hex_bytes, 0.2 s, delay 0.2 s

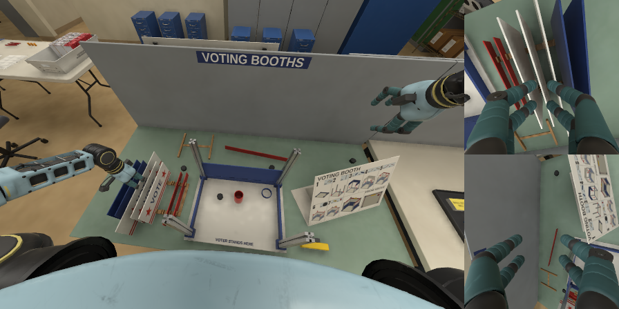R 425 301 336, 11 85 52, -6 52 -85, 56, tips 19 -37 131, 19 36 131, -19 36 131, -19 -36 131. L -427 641 281, 2 100 1, -92 2 39, 15, tips 18 16 131, 19 -15 131, -19 -16 131, -19 16 131. Base. Camera 842, 0 83 56, 100 0 0

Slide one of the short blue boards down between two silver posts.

8008008008008008007DA8008008008008008008008008008008008007FC8718897E480C734DD8800800800800800800800800800800800800800800800
